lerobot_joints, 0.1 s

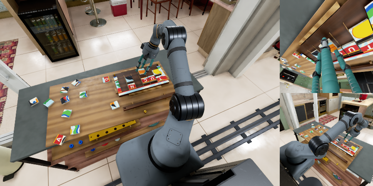R joints 50 -35 58 64 2 75 -44, 631 -141 71, 3 36 -93, -6 -93 -36, 58. Torso joints 823. Base. Camera 6 141 766, 52 -22 -82, -39 -92 0
{"j1.pos": 50.1, "j2.pos": -34.7, "j3.pos": 58.3, "j4.pos": 64.1, "j5.pos": 2.2, "j6.pos": 74.9, "j7.pos": -43.9, "grip.pos": 45, "t1.pos": 823.5, "forward.pos": 0.0, "left.pos": 0.0, "turn_left.pos": 0.0}

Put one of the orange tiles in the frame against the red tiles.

{"j1.pos": 52.2, "j2.pos": -37.4, "j3.pos": 60.6, "j4.pos": 63.0, "j5.pos": 3.2, "j6.pos": 73.3, "j7.pos": -43.4, "grip.pos": 40, "t1.pos": 824.3, "forward.pos": 0.0, "left.pos": 0.0, "turn_left.pos": 0.0}
